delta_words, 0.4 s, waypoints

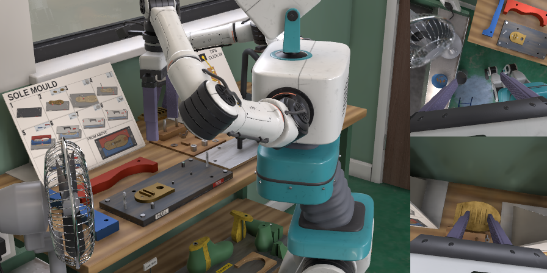R -170 803 2236, -25 94 23, 65 -1 76, 54. L -97 529 1373, 0 100 0, 26 0 97, 128. Base. Camera 887, 0 38 93, 100 1 0

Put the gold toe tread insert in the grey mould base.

R right 13 up 53 near 62 tipaway 0 close 10 L right 1 up 1 near 1 tipaway 0 B500500500
